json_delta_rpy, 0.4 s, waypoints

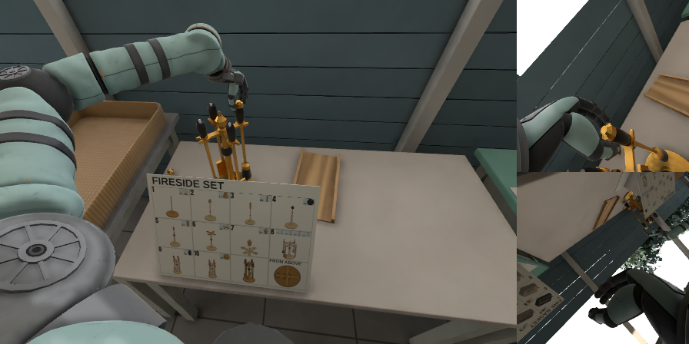R 460 -438 318, 97 -26 -2, 26 96 -5, 16, tips 13 25 105, 20 54 105, 6 53 105. L 566 417 336, -1 0 -100, -99 -16 1, 34, tips 13 -16 105, 20 -62 105, 5 -62 105. Base. Head 32 44. Camera 102 44 699, 56 38 -74, 53 -85 -4

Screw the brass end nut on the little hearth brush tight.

{"right": {"position": {"x": 0.2, "y": -0.2, "z": -0.3}, "thumb": {"thumb_x": -0.3, "thumb_y": 0.0, "thumb_z": 0.2}, "index": {"index_x": 0.0, "index_y": 0.1, "index_z": 0.0}, "middle": {"middle_x": -0.1, "middle_y": 0.3, "middle_z": 0.0}}, "left": {"position": {"x": 1.7, "y": -0.4, "z": 0.3}, "rotation": {"roll": 0.0, "pitch": 0.1, "yaw": 42.6}, "grip": 0.26, "thumb": {"thumb_x": 0.0, "thumb_y": -7.7, "thumb_z": 0.0}, "index": {"index_x": 0.0, "index_y": 6.8, "index_z": 0.0}, "middle": {"middle_x": 0.0, "middle_y": 5.7, "middle_z": 0.0}}, "base": {"forward": -0.1, "left": 0.0, "turn_left": 0.0}, "head": {"pan": -0.1, "tilt": 0.0}}
